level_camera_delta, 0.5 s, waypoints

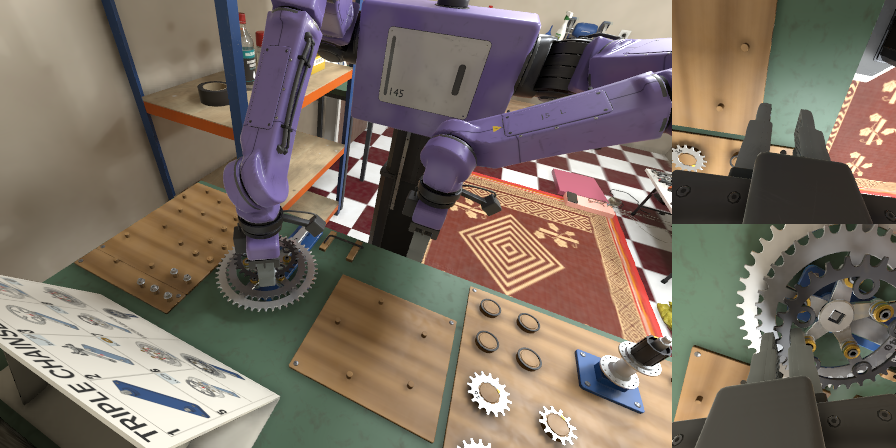R -93 462 376, 0 100 0, -19 0 98, 13. L 192 419 425, 0 100 0, 42 0 91, 24. Base. Camera 546, 5 65 75, 100 -8 0

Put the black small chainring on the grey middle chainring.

R500515501500501501487 L500500500 B500500500
